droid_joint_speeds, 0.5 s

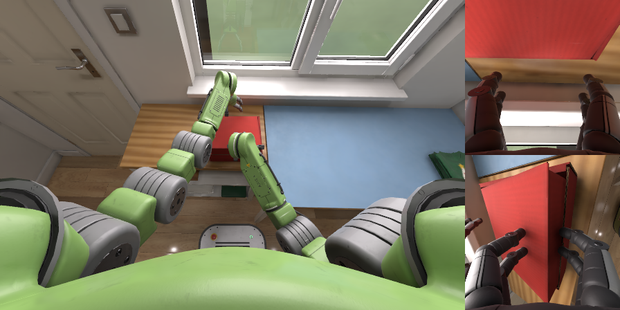R joints -30 -30 59 79 135 99 -1, 495 -33 107, 50 -1 -87, -87 1 -50, 53, tips 18 -34 147, 18 35 147, -18 35 147, -18 -35 147. L joints -17 44 11 41 148 86 82, 740 28 109, 41 0 -91, 1 100 1, 126, tips 18 74 147, 18 -74 147, -18 -74 146, -18 74 147. Torso joints 711. Base. Head 0 62. Camera 98 0 778, 47 0 -88, 0 -100 0

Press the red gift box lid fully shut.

[0.08, 0.14, 0.10, -0.22, 0.00, 0.33, -0.24, 0.61, 0.000, 0.000, 0.000, 0.000, 0.004, 0.000, 0.000, 0.003, -0.001, 0.000, 0.003, -0.001, 0.15, -0.34, 0.41, 0.35, -0.07, 0.48, -0.70, 0.00, 0.000, 0.000, 0.000, 0.000, 0.000, 0.000, 0.000, 0.000, 0.000, 0.000, 0.000, 0.000, 0.000, 0.000, 0.000, 0.000, 0.00, 0.00]
